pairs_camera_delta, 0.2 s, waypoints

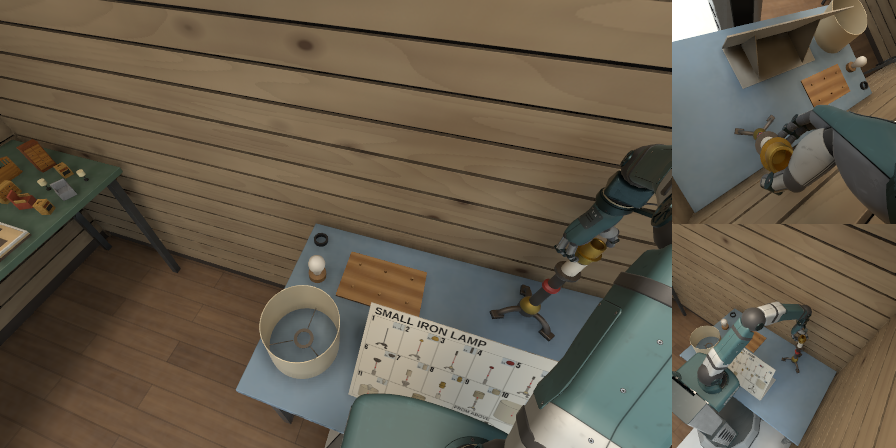R 584 58 725, 60 49 63, -80 40 45, 58, tips 15 10 124, 24 83 126, 7 84 126. Base. Camera 1692, 0 -63 -78

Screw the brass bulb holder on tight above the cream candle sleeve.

position x=+1 y=+1 z=-1 rotation rx=+0.1 ry=-23.4 rz=-28.8 thumb thumb_x=+0 thumb_y=-1 thumb_z=+0 index index_x=+0 index_y=+0 index_z=+0 middle middle_x=+0 middle_y=+0 middle_z=+0 | base forward=+0 left=+0 turn_left=+0.0
